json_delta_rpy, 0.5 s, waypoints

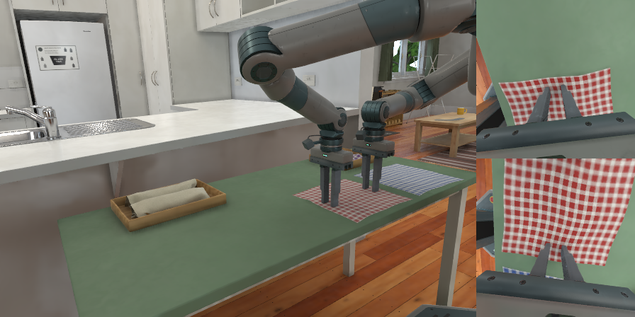R 396 70 13, 0 0 -100, 100 0 0, 27. L 396 273 13, 0 0 -100, 100 0 0, 27. Base. Camera -260 1013 413, 82 -51 -25, -54 -84 -5

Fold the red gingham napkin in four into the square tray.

{"right": {"position": {"x": 0.4, "y": -0.5, "z": -2.8}, "rotation": {"roll": -0.1, "pitch": 0.0, "yaw": 0.0}, "grip": 0.12}, "left": {"position": {"x": 0.0, "y": 0.3, "z": -2.0}, "rotation": {"roll": 0.0, "pitch": 0.1, "yaw": 0.0}, "grip": 0.12}, "base": {"forward": 0.0, "left": 0.1, "turn_left": 0.0}}
